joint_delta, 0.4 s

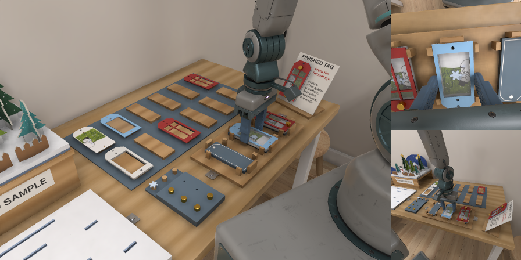R joints 11 37 1 129 -3 13 -27, 435 -67 32, 1 0 -100, -34 94 -1, 56. Torso joints 561. Base. Camera -57 378 496, 71 -40 -58, -49 -87 1

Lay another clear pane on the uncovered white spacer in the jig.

R500499500500500500500512 B500500500
